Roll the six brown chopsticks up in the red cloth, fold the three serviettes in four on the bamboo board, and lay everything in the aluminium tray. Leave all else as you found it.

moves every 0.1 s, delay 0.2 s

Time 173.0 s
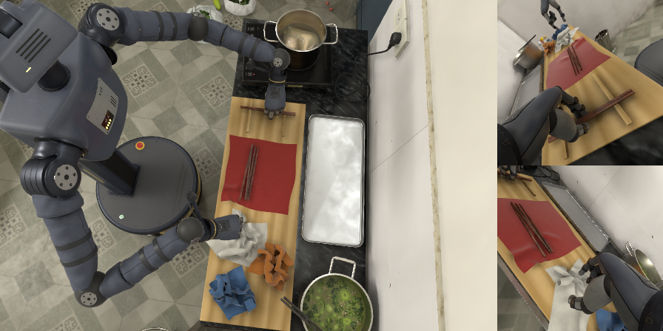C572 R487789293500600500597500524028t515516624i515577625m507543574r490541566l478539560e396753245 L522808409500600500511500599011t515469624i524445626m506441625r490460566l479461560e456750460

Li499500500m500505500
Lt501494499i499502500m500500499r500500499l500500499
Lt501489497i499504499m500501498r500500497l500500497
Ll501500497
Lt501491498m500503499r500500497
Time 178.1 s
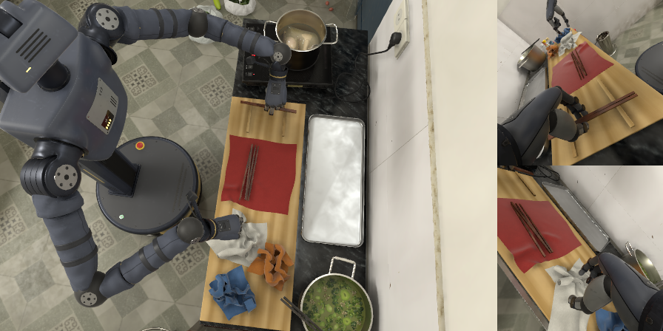C572 R487789293500600500597500524028t515516624i515577625m507543574r490541566l478539560e396753245 L522800409500600500511500599008t515468624i524446625m507444625r490458557l478459552e457747462

hold
hold
Lm499503498
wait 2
Lm500503499
hold
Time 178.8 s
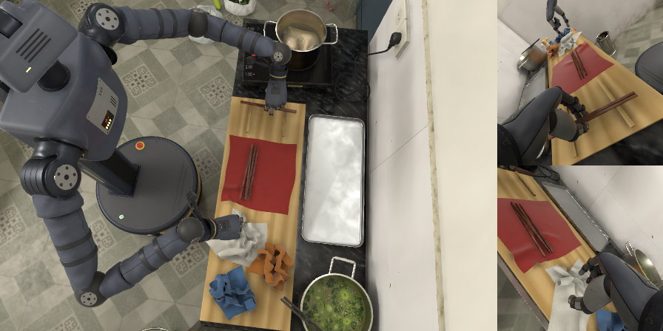C572 R487789293500600500597500524028t515516624i515577625m507543574r490541566l478539560e396753245 L522800409500600500511500599008t515468624i524446625m506444625r490458557l478459552e457747462

hold
hold
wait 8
Lt500492498
hold
hold
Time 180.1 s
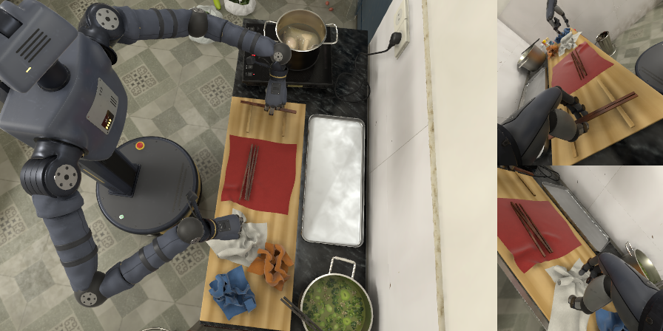C572 R487789293500600500597500524028t515516624i515577625m507543574r490541566l478539560e396753245 L522800409500600500511500599008t515468624i524446625m506444625r490458557l478459552e457747462

Lt501492498
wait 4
L498499496500497500500
L497499492500494500500
L496500487500490500500
L495500483500488500500e494502507
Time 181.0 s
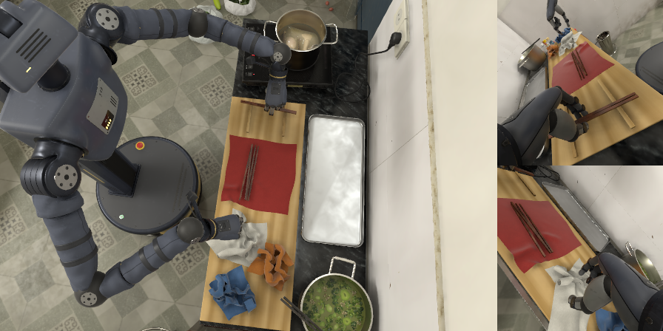C572 R487789293500600500597500524028t515516624i515577625m507543574r490541566l478539560e396753245 L522800409500600500510500599008t515468624i524446625m506444625r490458557l478459552e456748462

L495500482500487500500
L495499482500487499500t502492498
L495500481500487499500
L495499481499487500500
L494499481499487500500t501492498
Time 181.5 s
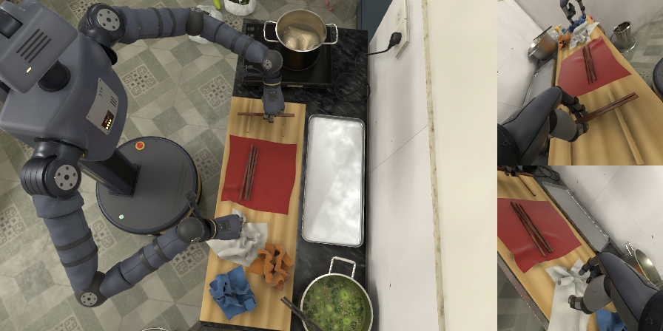C572 R487789293500600500597500524028t515516624i515577625m507543574r490541566l478539560e396753245 L520800400500600501488499599008t515468624i524446625m506444625r490458557l478459552e453749465

L494500481500487500500
L495500482500487500500
L495500482500486500500
L495500482500486500500
L495499481500487500500
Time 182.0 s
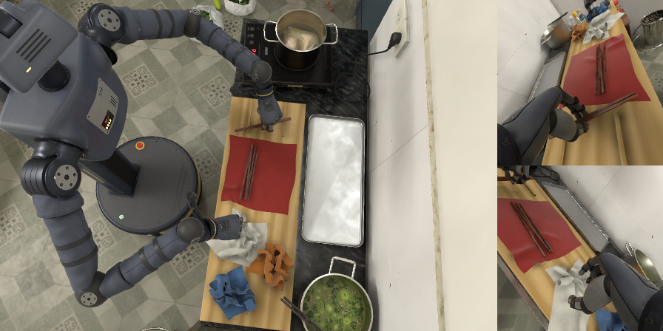C572 R487789293500600500597500524028t515516624i515577625m507543574r490541566l478539560e396753245 L517800389500600500464500593008t515468624i524446625m506444625r490458557l478459552e452752465

L495499481500487500500
L494500481500487500500
L494500482500487500500
L495500482500487500500
L495500482500487500500
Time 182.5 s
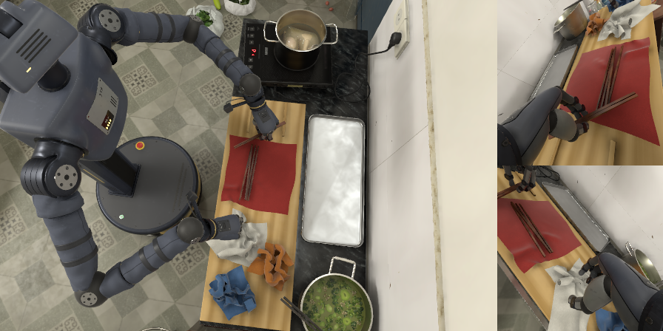C572 R487789293500600500597500524028t515516624i515577625m507543574r490541566l478539560e396753245 L514800380500600500443499582008t515468624i524446625m506444625r490458557l478459552e451755461

L495500481500487500500
L495500481500487499500
L494500481500486500500
L494499482500487500500
L495499482500487500500
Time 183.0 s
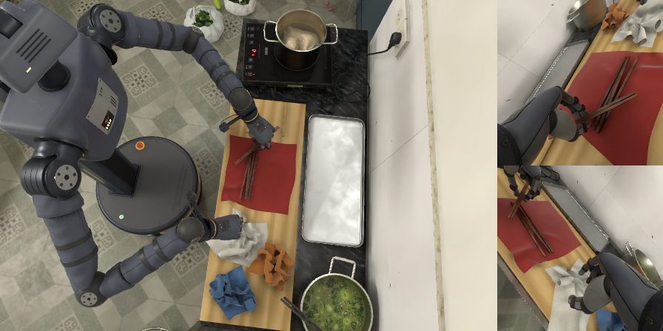C572 R487789293500600500597500524028t515516624i515577625m507543574r490541566l478539560e396753245 L512800369500600500423500564008t515468624i524446625m506444625r490458557l478459552e451761453

L495500481500487500500
L495500481500487500500
L495500482500487500500
L495500482500487500500
L494500481501487500500
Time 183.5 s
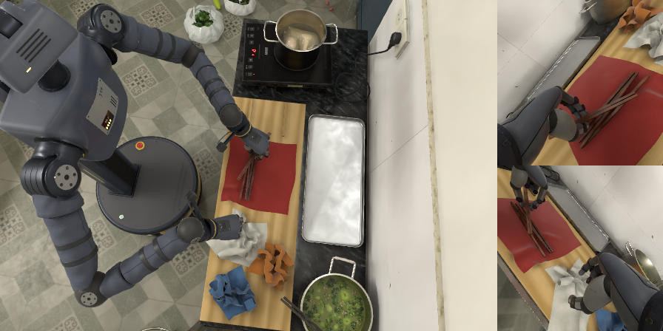C572 R487789293500600500597500524028t515516624i515577625m507543574r490541566l478539560e396753245 L509800359499600500410500543008t515468624i524446625m506444625r490458557l478459552e451766441

L494501482501487500500
L496505485500487499500
L497510489500487499500e497503482
L498513495500489500500
L499511499500493500500
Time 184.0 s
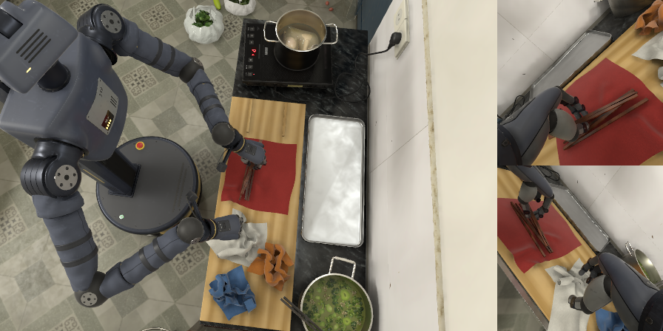C572 R487789293500600500597500524028t515516624i515577625m507543574r490541566l478539560e396753245 L506801350500600500402500520008t515468624i524446625m506444625r490458557l478459552e450770428

L499508501
L500502500500499500500
L500500500
hold
hold
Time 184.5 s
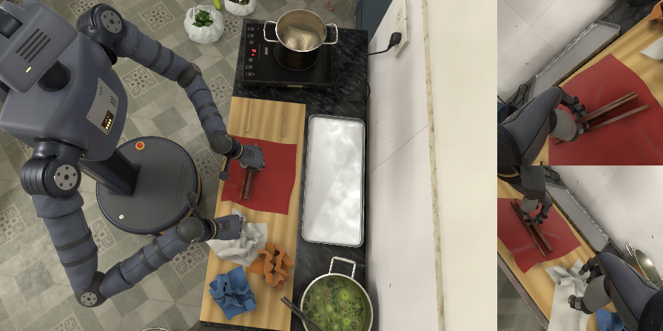C572 R487789293500600500597500524028t515516624i515577625m507543574r490541566l478539560e396753245 L506806349500600500400500508008t515468624i524446625m506444625r490458557l478459552e448771424

Lt500495499i499503499m500502499
Lt500499500i500501500m500501500
Lt500501500i500499500m500499500
Lt500502500i500497500m500497500
Lt500503500i500496500m500496500
Lt500506500i500491500m500492500r500500501l500501501
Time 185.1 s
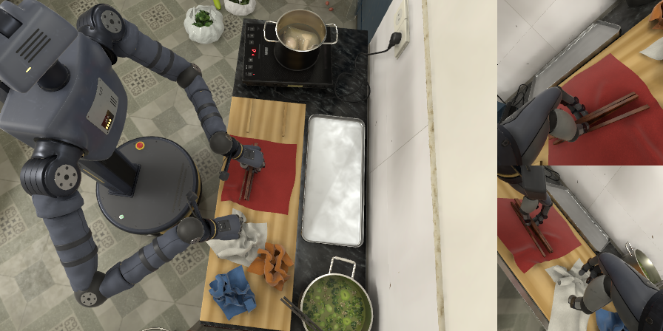C572 R487789293500600500597500524028t515516624i515577625m507543574r490541566l478539560e396753245 L506806348500600500400500508010t515470625i524446626m507443625r490458557l478459552e448771424

Lt500504500i500490500m500493500r500500502l500501504
Lt500501500r500501506
Lt500498500m500498500l500500503
Lm500499500r500500504
Lr500500502l500500502
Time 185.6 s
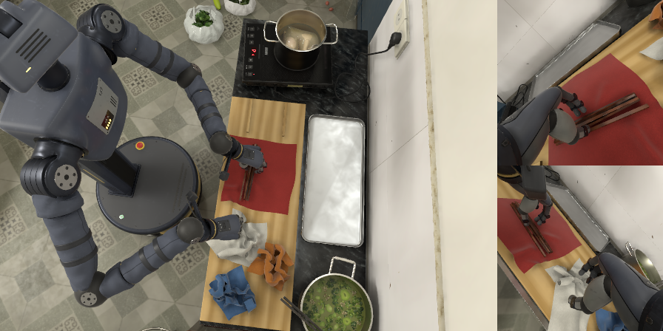C572 R487789293500600500597500524028t515516624i515577625m507543574r490541566l478539560e396753245 L506806348500600500400500508025t515475625i524435625m507435625r490459560l478460555e448771424

Lr500500502
hold
hold
L500494500r500501501l501501501
L499488501
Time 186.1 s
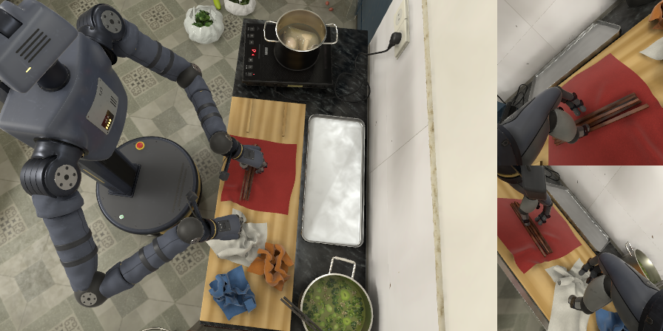C572 R487789293500600500597500524028t515516624i515577625m507543574r490541566l478539560e396753245 L506806348500600500400500508024t515473625i524433625m507434625r490459565l478460558e448771424

L497485505500501500500
L493486510500502500500
L489490515500504500500l500500501
L486494519500505500500
L485496521500505500500
